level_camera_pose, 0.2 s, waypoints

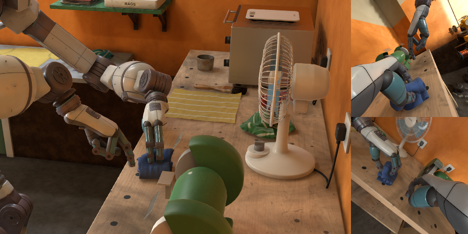R -190 662 1145, -1 100 -9, 100 0 -10, 0, tips 45 96 117, 40 136 149, 7 50 80. L -59 715 1280, 4 90 -43, -10 43 90, 27, tips 21 -34 153, 30 -82 155, 6 -81 155. Base. Camera 1614, 0 42 91, 100 -1 0
R452666536499600491600500490000t500500500i500500500m500500500 L485679570504590457490543590027t500500500i500500500m500500500 B500500500

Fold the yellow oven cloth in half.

R453666536 L485679571504594467490533594032t500502500i500499500m500498500
